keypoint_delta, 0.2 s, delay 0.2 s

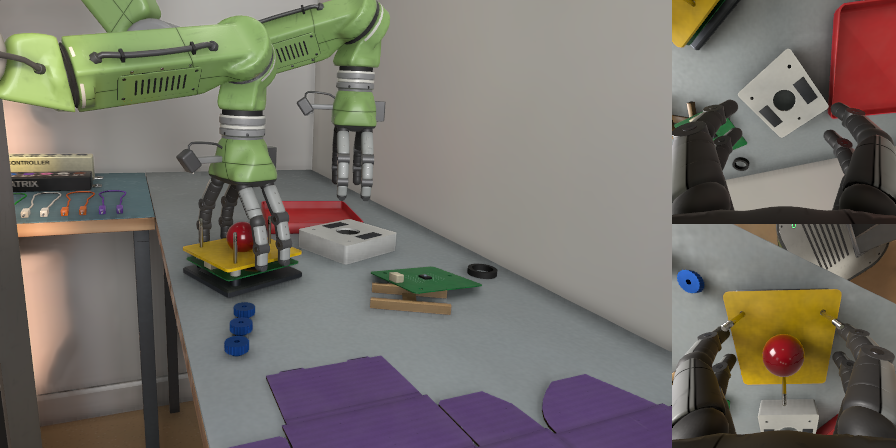R -121 223 697, -1 100 0, -70 0 71, 121, tips 19 -69 147, 18 69 147, -18 69 147, -18 -69 147. L 30 158 851, 0 100 0, -7 0 100, 104, tips 18 60 147, 18 -60 147, -18 -60 147, -18 59 147. Base. Camera 270, 1 26 97, 100 -4 0

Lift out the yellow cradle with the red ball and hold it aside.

R501504500492499509507499494t500505500i500493500m500494500r500506500 L500488500574500449428499551t500489500i500519500m500519500r500481500 B500500500
